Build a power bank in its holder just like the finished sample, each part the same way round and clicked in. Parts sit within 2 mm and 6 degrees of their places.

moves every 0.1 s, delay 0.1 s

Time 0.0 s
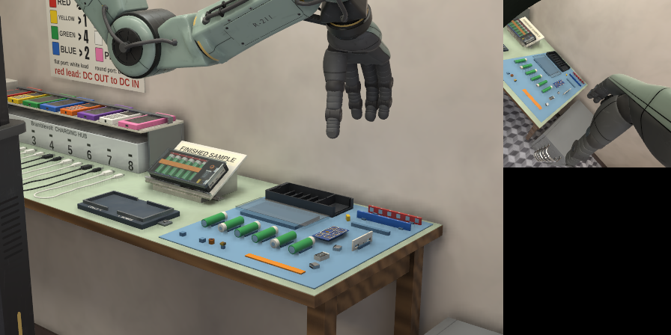C516 R533564558500600500542500591115t519487648i527625649m505626650r484626645e455536569

hold
Rm500498500
Ri497500500m500477498r500488501
Ri495500500m501448482r500451492
Ri493500499m502437455r502431465
Rm502456451r503443438
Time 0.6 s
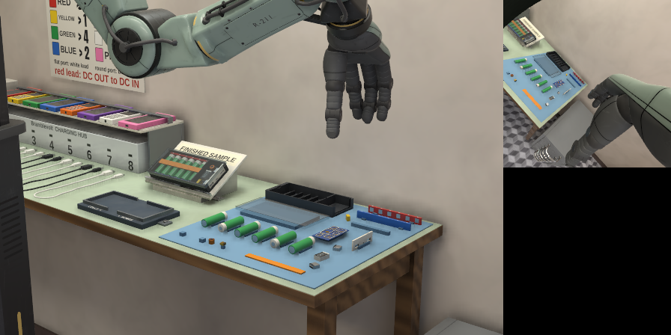C516 R533564558500600500542500591104t519487648i524625649m505597645r484605646e455536569

Rm502482466r504475447
Rm501496487r501495472
Rm500498492
Ri500501500m500500494
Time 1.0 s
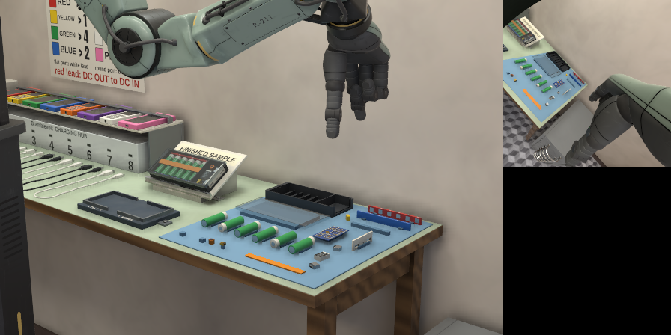C516 R533564558500600500542500591081t520487647i520621650m508553595r487548582e455536569

R499501504t500503501i500497500m500500496
R499502511t500507501i500496500
R499503521500501500500t500510501i500495500
R498504529500502500500t500506500i500495500
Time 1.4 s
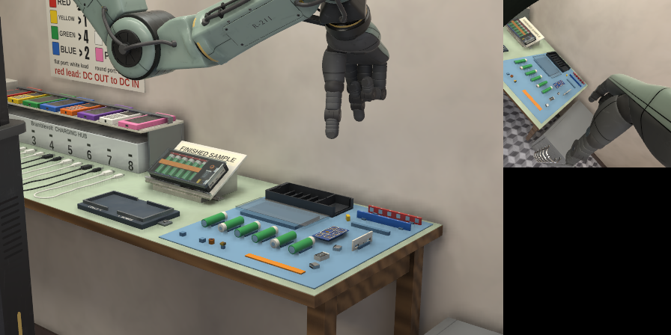C516 R532564560500600500542500591075t520490648i520617650m508553590r487548580e454537570

R497507539500502500500t500504500i500495500
R497509548500502500500t500501500i500499500
R496510553500502500500t500509501i500492501m500500498r500501498
R496509553500502500500t500502500i499500500m500500501r500500499
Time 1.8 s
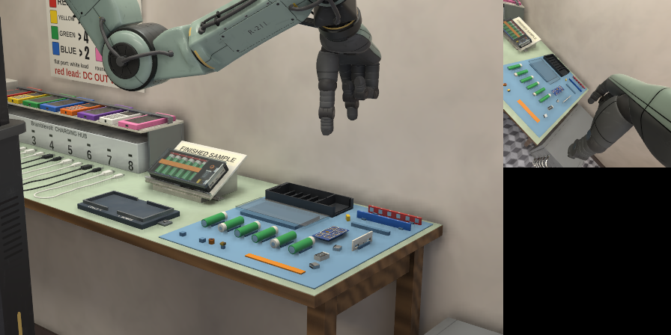C516 R531567577500600500545500589065t520498649i520612650m508553590r487548580e450544580

R496509553501502500500t500503500i500497500m500500501
R496509551501503500500t500498499i500503499m500500501r500500501
R496509545
R497507537501502499500i500503500
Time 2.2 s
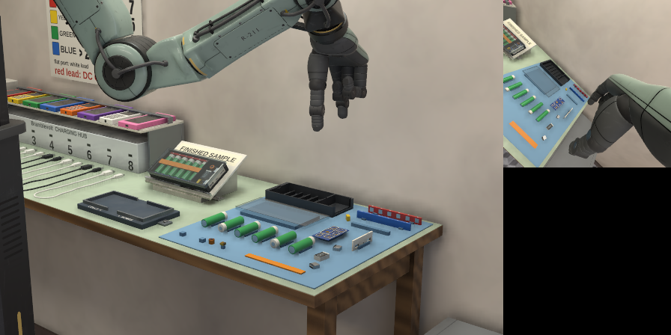C516 R530571600500600499549501587060t520502649i520609650m508553590r487548579e445550591

R498505528
R498503519
R500501510
R500501503
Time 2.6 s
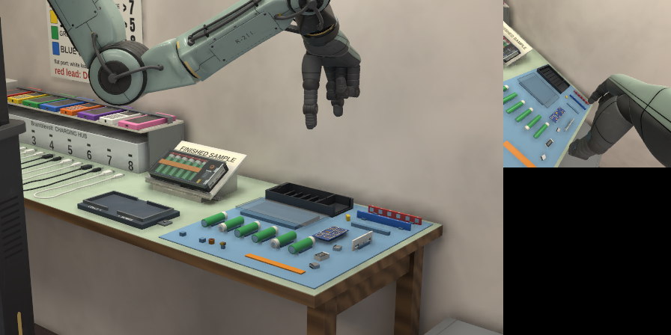C516 R529574613500600500550500586063t520500648i520612650m508553590r487549580e441553597

hold
hold
hold
R500500501
R500500502 B500500499
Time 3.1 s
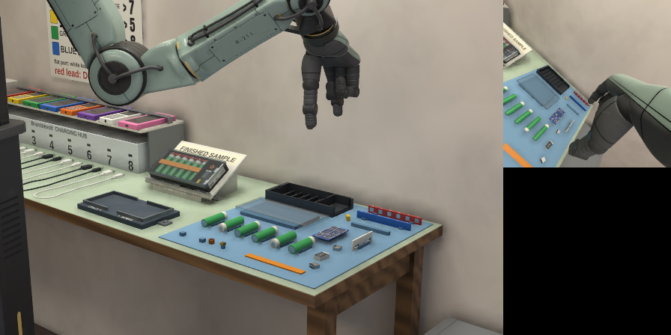C516 R529574614500600500550500587063t520500648i520612650m508553590r487549580e441553597

B500500498
R499500501 B500500496
R499500502 B500500495
R499500503 B500500494
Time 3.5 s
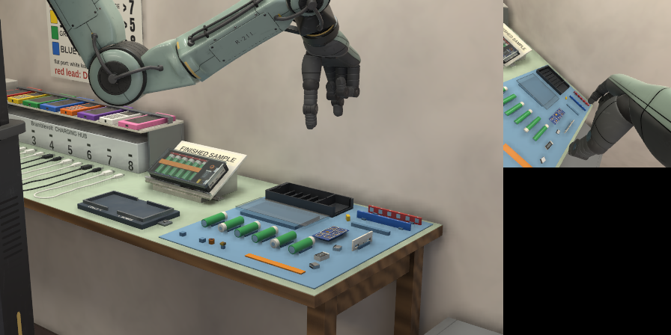C516 R529574614500600500551500586063t520500648i520612650m508553590r487549580e441553597

R499500504500499500500 B500500493
R499500505 B500500492
R499500506500498501500 B500500491
R499500508 B500500490
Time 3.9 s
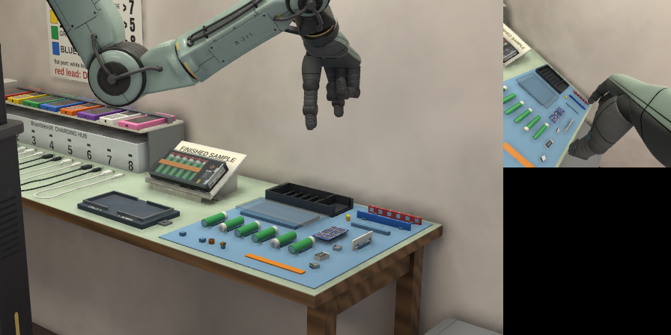C516 R529574613500600500552500586063t520500648i520612650m508553590r487549580e441553597

R498499509500498500500 B500500490
R497500510 B500500489
R498500511500498500500 B500500487
R498500511500497500500 B500500486
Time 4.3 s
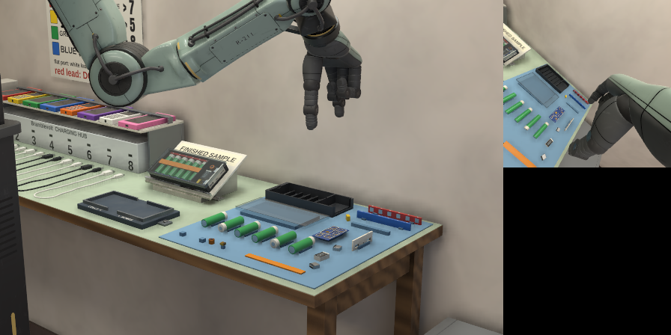C516 R529574612500600500552500586063t520500648i520612650m508553590r487549580e441553596

R498499512500497500500 B500500486
R497500513500498500500 B500500485
R497500514500498500500 B500500484
R497500515500497500500 B500500483
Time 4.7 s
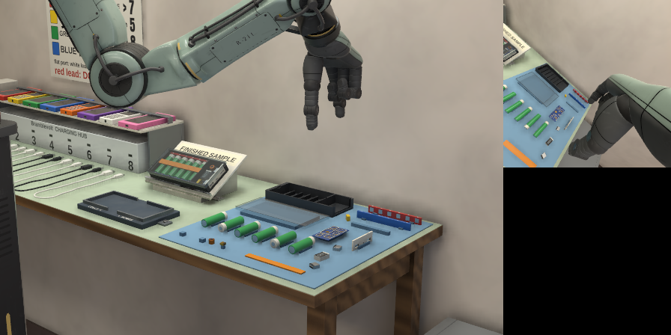C516 R529574611500600500552500585063t520500648i520612650m508553590r487549580e441553596

R497499516500496500500 B500500482
R497500516500496500500 B500500481
R497500517501497500500 B500500481
R497500519501497500500 B500500480
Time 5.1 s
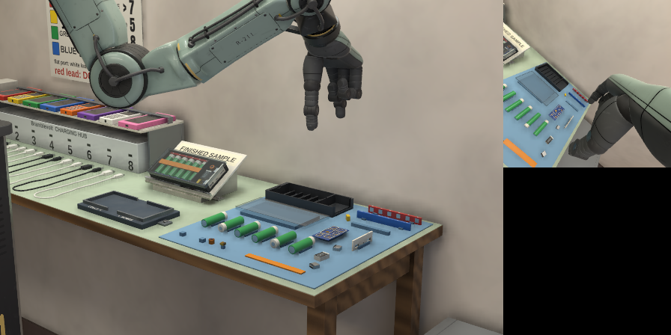C516 R529574610500600499552501585063t520500648i520612650m508553590r487549580e442554595

R497500520500496500500 B500500480
R496500520500496500500 B500500479
R496500520500496500500 B500500478
R496500520500496500500 B500500478
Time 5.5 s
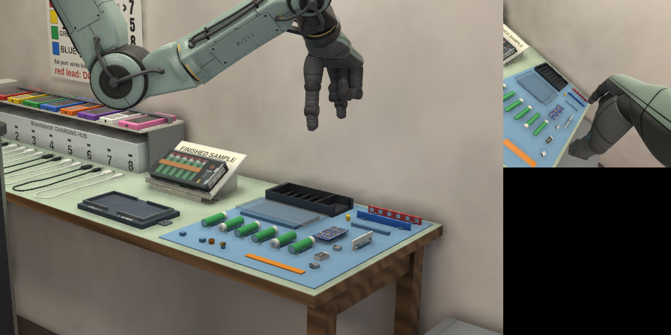C516 R530574610500600500553500585063t520500648i520612650m508553590r487549580e442554595

R496500521501495500500 B500500477
R496500522501495500500 B500500477
R496500523500496500500 B500500477
R496500523500496500500 B500500476
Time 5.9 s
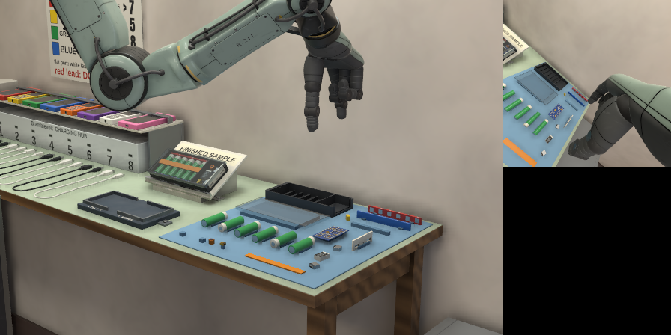C516 R530574609500600500553500585063t520500648i520612650m508553590r487549580e442555594

R496500523500495500500 B500500476
R496499523501495500500 B500500476
R496499524501495500500 B500500475
R496500524500495500500 B500500475
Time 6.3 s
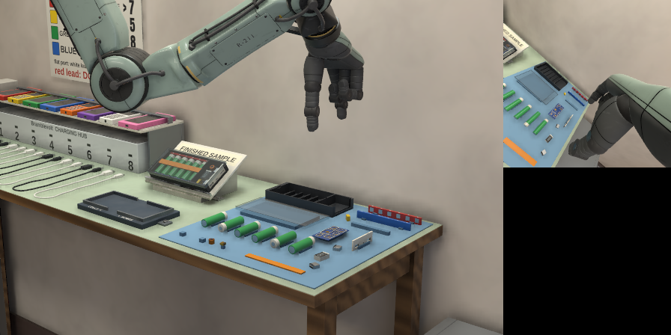C516 R530574609500600500553500585063t520500648i520612650m508553590r487549580e442555594

R495500524500495500500 B500500475
R495500525500495500500 B500500475
R496500525501495500500 B500500475
R496500525501495500500 B500500476
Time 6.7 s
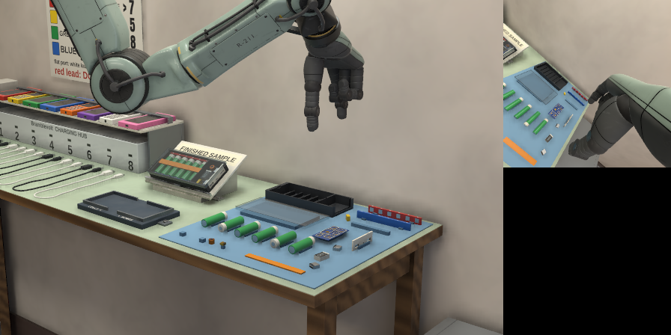C516 R530574609500600499553501585063t520500648i520612650m508553590r487549580e442555593

R495500525500495500500 B500500476
R495500525500495500500 B500500475
R496500524501495500500 B500500475
R496500524501495500500 B500500476
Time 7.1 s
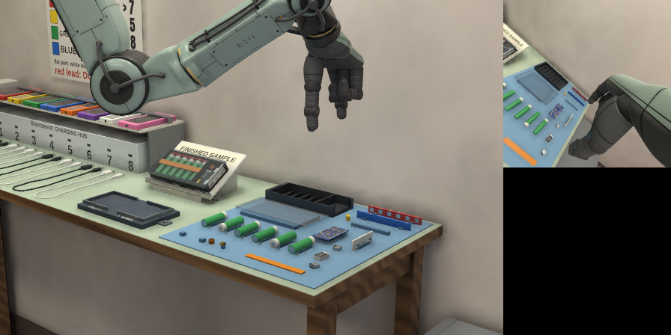C516 R530574609500600499553501585063t520500648i520612650m508553590r487549580e442556592

R496500524500495500500 B500500477
R496500524500495500500 B500500477
R496499524500496500500 B500500477
R496499523501496500500 B500500477
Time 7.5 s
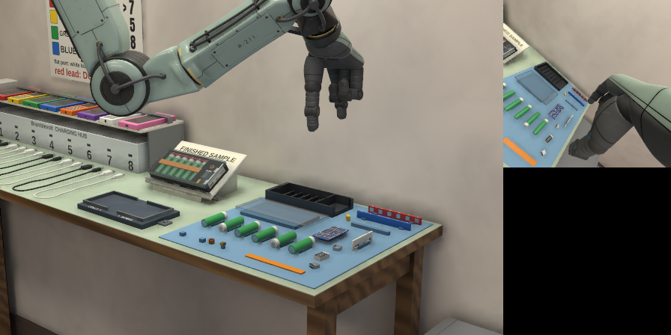C516 R530574609500600499553500585063t520500648i520612650m508553590r487549580e442556592

R495500522501495500500 B500500478
R495500522500495500500 B500500478
R496500522500496500500 B500500479
R497500522501496500500 B500500479
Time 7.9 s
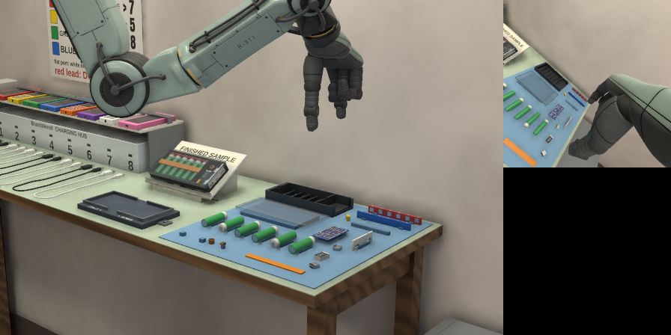C516 R529574609500600499553500585063t520500648i520612650m508553590r487549580e442556591

R496500522501496500500 B500500480
R496500521500496500500 B500500481
R496500519500496500500 B500500482
R496500519500496500500 B500500482
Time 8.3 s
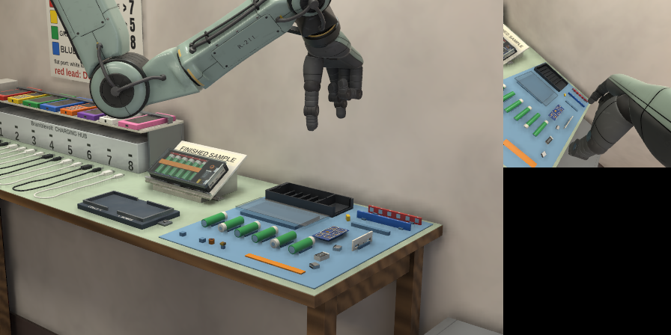C516 R530574610500600500553500585063t520500648i520612650m508553590r487549580e442557590

R497500518500496500500 B500500483
R497500518501496500500 B500500484
R497500517501496500500 B500500485
R497500516500497500500 B500500485
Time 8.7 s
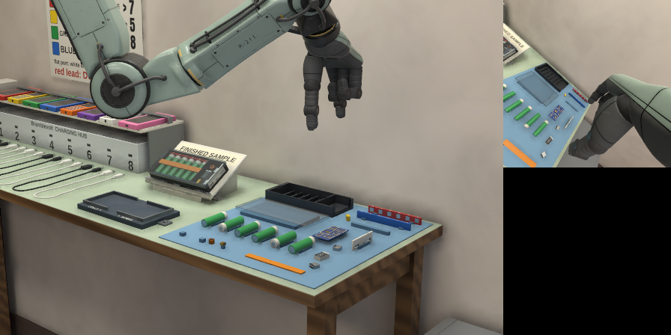C516 R529574611500600500552500585063t520500648i520612650m508553590r487549580e442557590

R497500515500497500500 B500500486
R497500514500497500500 B500500488
R497500514500497500500 B500500489
R498500513 B500500489
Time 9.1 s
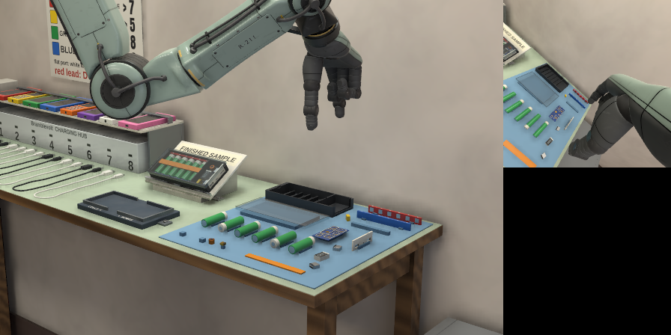C516 R529574611500600500552500586063t520500648i520612650m508553590r487549580e442557590

R498500511501498500500 B500500490
R498500510501498500500 B500500491
R498500510500498500500 B500500493
R498500509500498500500 B500500494
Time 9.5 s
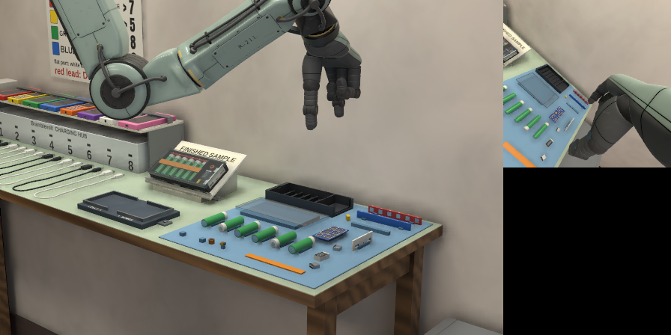C516 R529574612500600500552500586063t520500648i520612650m508553590r487549580e442557589

R499500508500498500500 B500500495
R499500507 B500500495
R499499505500499500500 B500500496
R499500503
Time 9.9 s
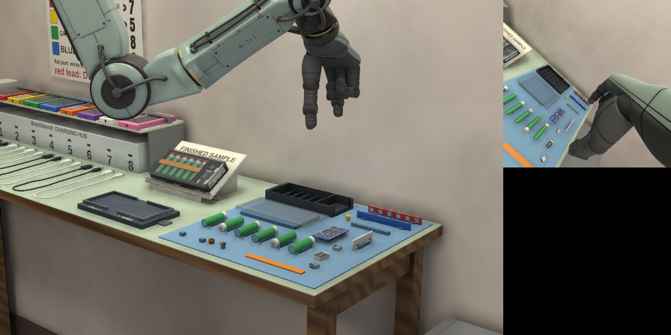C516 R529574614500600500551500586063t520500648i520612650m508553590r487549580e442557590

R499500503
R500500501 B500500499
R500500501
R499500501500499500500 B500500497
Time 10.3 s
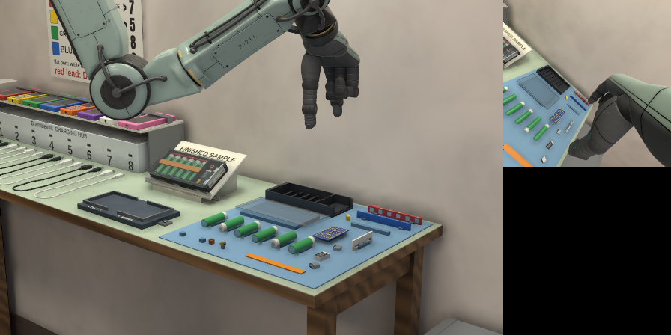C516 R529574614500600500551500586063t520500648i520612650m508553590r487549580e442557590

R499500502 B501500495
R499499503 B501500493
R498500505500499500500 B501500491
R497500506 B501500490
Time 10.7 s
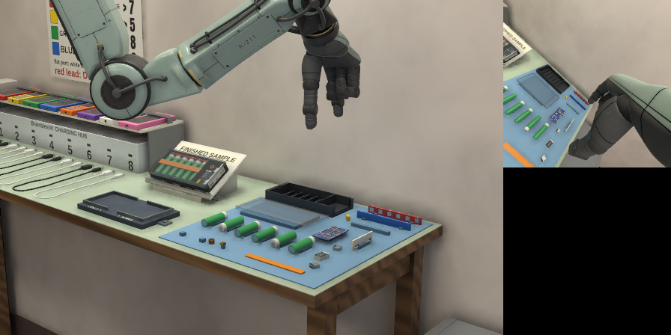C516 R529574613500600500551500586063t520500648i520612650m508553590r487549580e442557589

R497500507500498500500 B502500488
R497500509 B502500487
R496500510500498500500 B502500486
R496500512500497500500 B502500484
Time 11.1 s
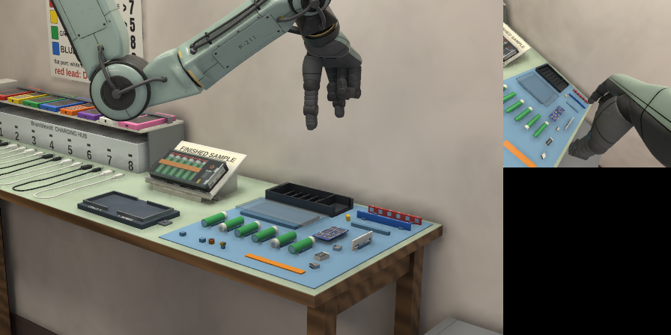C516 R529574611500600500552500585063t520500648i520612650m508553590r487549580e442558589

R495500514501497500500 B502500483
R495500514501497500500 B502500482
R494500515500497500500 B502500481
R494500517500497500500 B503500480
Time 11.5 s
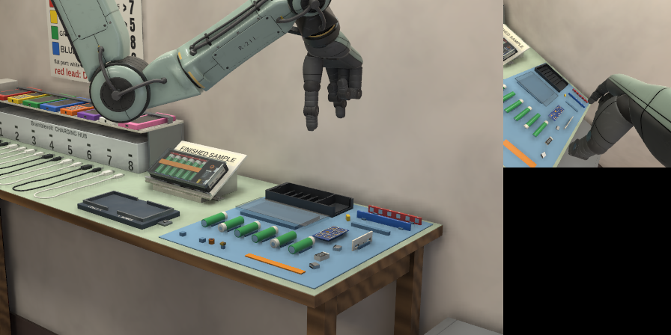C516 R529574610500600500553500585063t520500648i520612650m508553590r487549580e442558588

R494500518500496500500 B503500479
R494500518500496500500 B503500478
R494500519500496500500 B503500477
R494500520501496500500 B503500477
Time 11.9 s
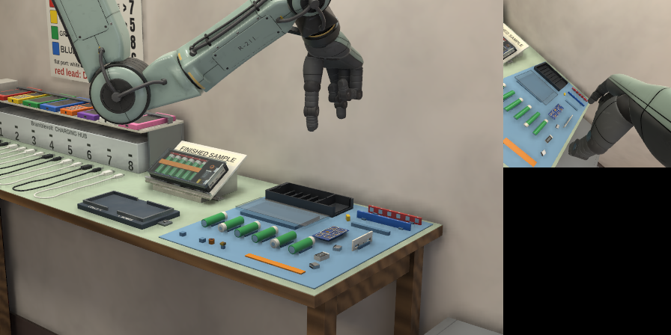C516 R530574609500600499553500584063t520500648i520612650m508553590r487549580e442558587

R493500521501496501500 B503500476
R493500521500495501500 B503500476
R493500522500495500500 B503500476
R493500523501495500500 B503500476
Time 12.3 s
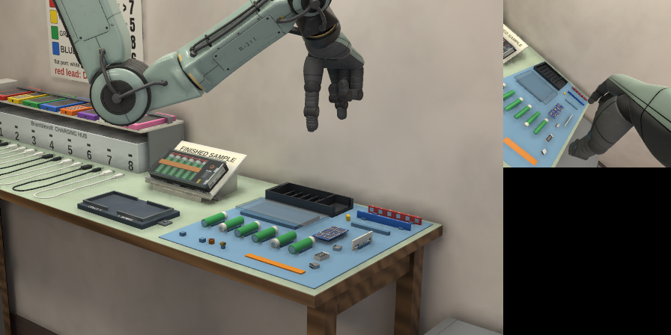C516 R530574608500600499554501584063t520500648i520612650m508553590r487549580e443559586

R493500523501495500500 B503500476
R493500522500496500500 B503500476
R493500522500496500500 B503500476
R493499522501495500500 B503500476
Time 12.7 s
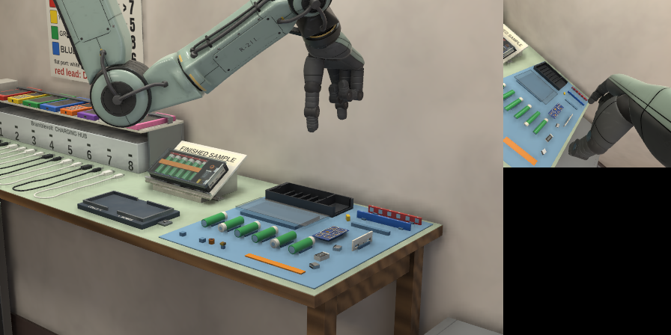C516 R530574608500600500554500584063t520500648i520612650m508553590r487549580e443559585

R493499522501495500500 B503500477
R493500522500495500500 B503500478
R494500522500495500500 B503500479
R494500521500496500500 B503500480
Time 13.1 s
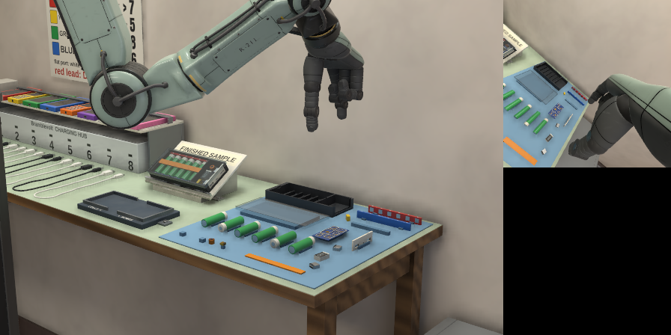C516 R530574608500600500554500584063t520500648i520612650m508553590r487549580e443560583

R494500520501496500500 B503500480
R494500519501496500500 B502500481
R495500518500496500500 B502500482
R495500517500497500500 B502500484
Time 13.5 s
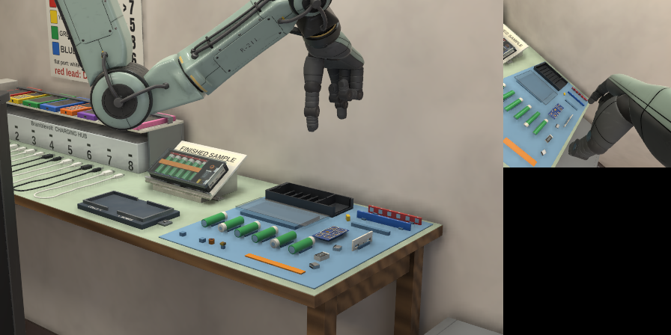C516 R530574609500600500554500584063t520500648i520612650m508553590r487549580e443560583

R495500517501497500500 B502500485
R495500516501496500500 B502500486
R496500514500497500500 B502500488
R497500512500498500500 B501500489
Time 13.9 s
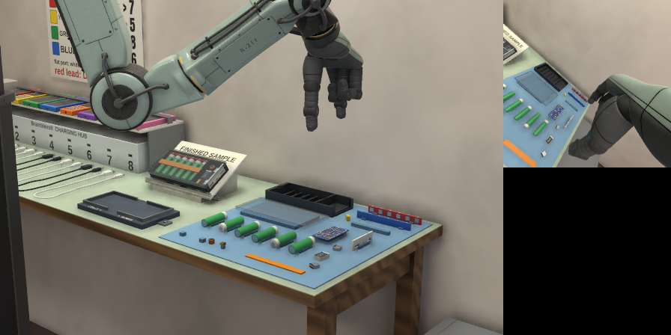C516 R529574610500600500553500585063t520500648i520612650m508553590r487549580e443560582

R497500512500497500500 B501500491
R497500510 B501500492
R497500509500498500500 B501500494
R498500507 B501500496
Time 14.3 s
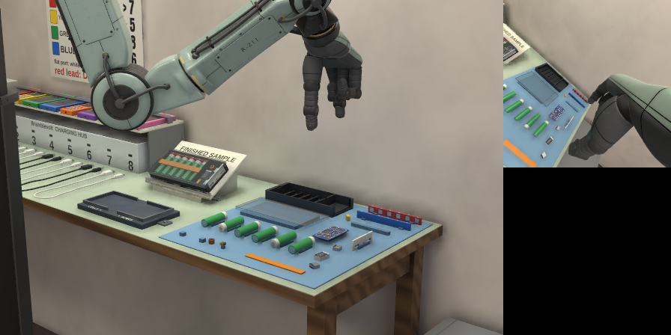C516 R529574611500600500552500585063t520500648i520612650m508553590r487549580e444560582

R499500506501499500500 B500500497
R499500505
R499500503500499500500
R499499503
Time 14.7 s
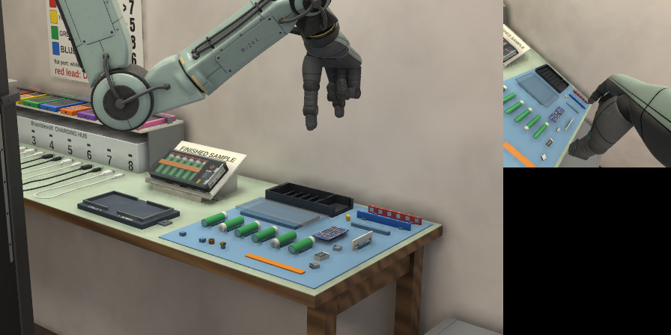C516 R529574612500600500552500585063t520500648i520612650m508553590r487549580e443560582

hold
R500500501
hold
hold
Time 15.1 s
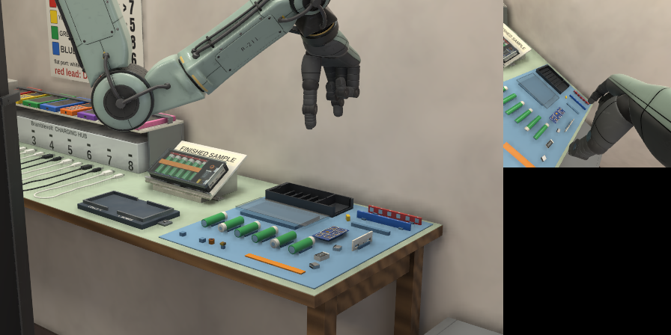C516 R529574613500600500551500586063t520500648i520612650m508553590r487549580e443560582

hold
R500502500
R500509500e500509500
R500516500e501517500
R500519500e501520500
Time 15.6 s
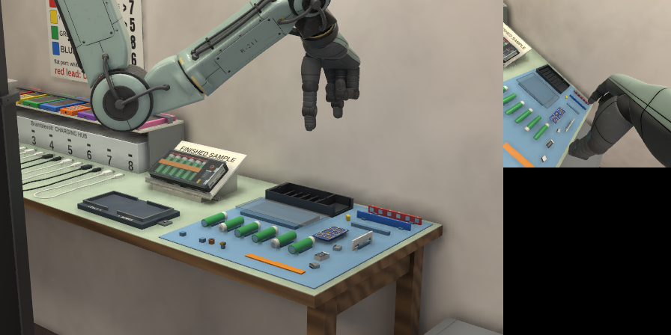C516 R529576613500600500551500586063t520500648i520612650m508553590r487549580e443561582

R500515500e501516500
R500508500e501509500
hold
hold
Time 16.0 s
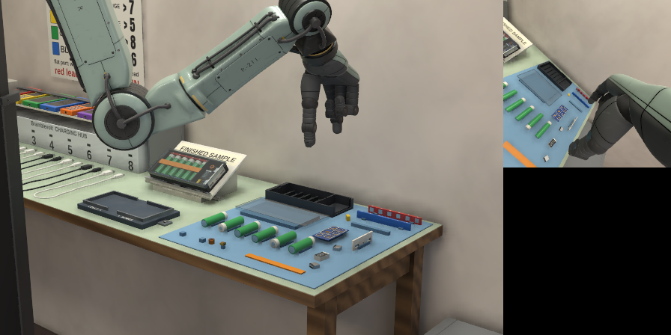C516 R529582613500600500551500586063t520500648i520612650m508553590r487549580e443568582

hold
hold
R500502505
R500505512500501500500
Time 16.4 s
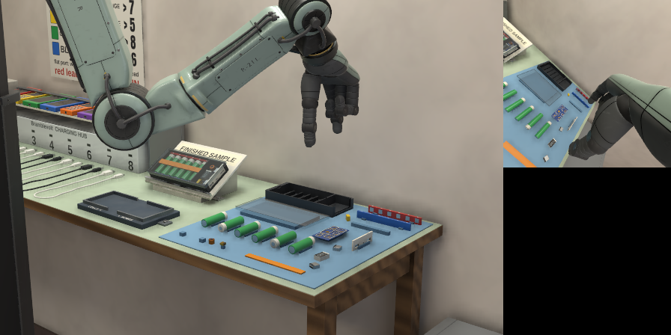C516 R529582613500600500551500586063t520500648i520612650m508553590r487549580e443568582

R500511522
R501518531500502500500
R502525541500503500500
R501529549500503499500
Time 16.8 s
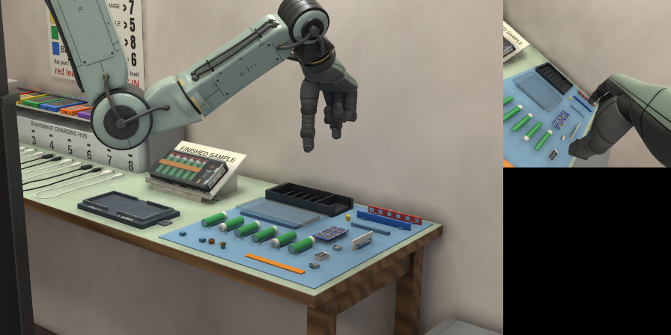C516 R529588624499600500554501584063t520500648i520612650m508553590r487549580e442569585

R501531552500503499500
R501531552501504499500
R501530551501504499500
R501530551501503499500
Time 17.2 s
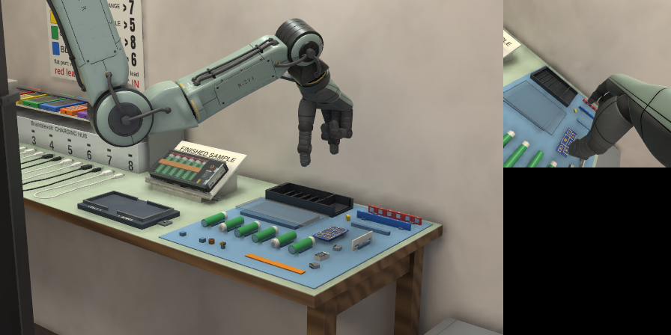C516 R530602647499600499558501582063t520500648i520612650m508553590r487549580e440569590

R502531552501503499500
R502531552501504499500
R501530551501504499500
R501528549501503499500
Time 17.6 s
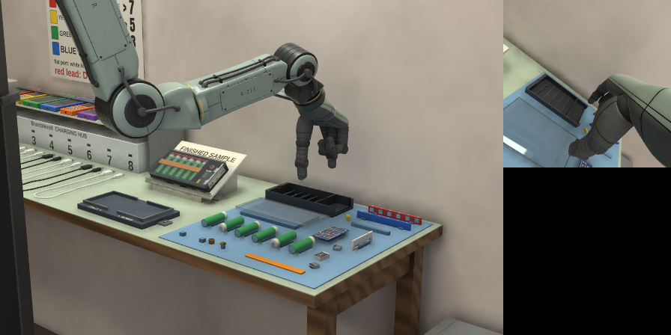C516 R530616670499600499562502578063t520500648i520612650m508553590r487549580e443567597

R501523541501502499500
R500519532501502498500
R500515520
R500512510502501499500
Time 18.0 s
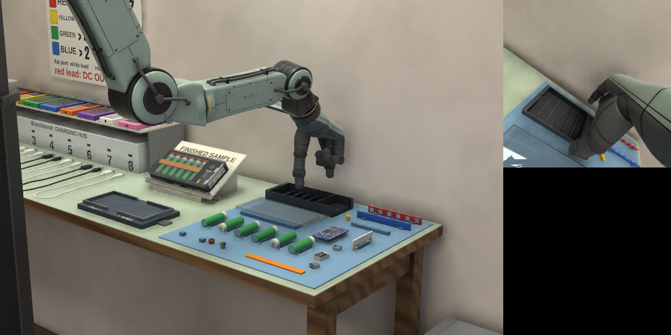C516 R531626686499600499565501576063t520500648i520612650m508553590r487549580e447564606

R500506503
hold
hold
R500500500
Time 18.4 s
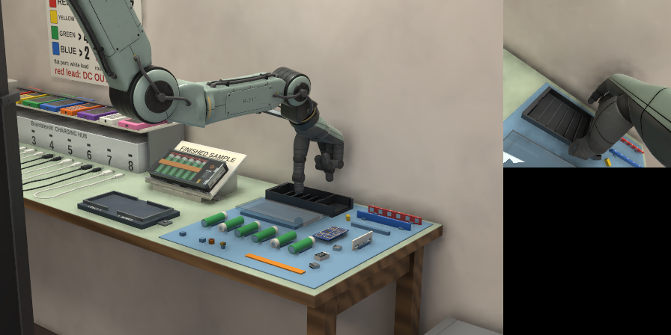C516 R531628688500600500565500576063t520500648i520612650m508553590r487549580e448563608

R499502501
R496508503
R492514505
R493515504
